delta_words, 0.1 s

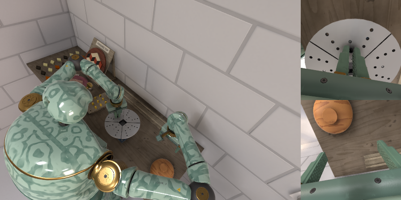R 180 800 411, 0 100 0, -72 0 69, 99. L -115 864 612, -1 100 0, 89 1 46, 9. Base. Camera 992, 8 75 66, 99 -10 0

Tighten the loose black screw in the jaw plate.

R right 0 L right 1 cw 27 close 8 B500500500
